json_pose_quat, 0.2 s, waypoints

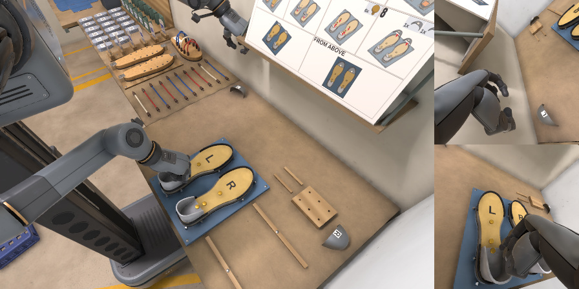R 243 -198 926, -12 7 -99, 87 -47 -14, 0, tips 23 43 81, 24 50 125, 6 44 75, -13 40 67. L 653 79 1057, 21 5 -98, -37 93 -3, 12, tips 17 -26 107, 26 -66 109, 6 -44 75, -13 -40 66. Base. Camera 199 -577 1529, 27 54 -79, 86 -51 -6
{"right": {"position": [0.243, -0.198, 0.926], "rotation": [0.061, -0.856, -0.512, 0.034], "gripper": 0.000, "thumb": [0.023, 0.043, 0.081], "index": [0.024, 0.050, 0.125], "middle": [0.006, 0.044, 0.075], "ring": [-0.013, 0.040, 0.067]}, "left": {"position": [0.653, 0.079, 1.057], "rotation": [0.108, -0.191, 0.976, 0.005], "gripper": 0.012, "thumb": [0.017, -0.026, 0.107], "index": [0.026, -0.066, 0.109], "middle": [0.006, -0.044, 0.075], "ring": [-0.013, -0.040, 0.066]}, "base": [0.000, 0.000, 0.000]}

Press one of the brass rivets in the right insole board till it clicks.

{"right": {"position": [0.244, -0.225, 0.950], "rotation": [0.061, -0.869, -0.490, 0.032], "thumb": [0.023, 0.044, 0.080], "index": [0.024, 0.048, 0.124], "ring": [-0.014, 0.040, 0.067]}, "left": {"position": [0.653, 0.078, 1.057], "thumb": [0.017, -0.027, 0.107], "index": [0.026, -0.067, 0.109]}}
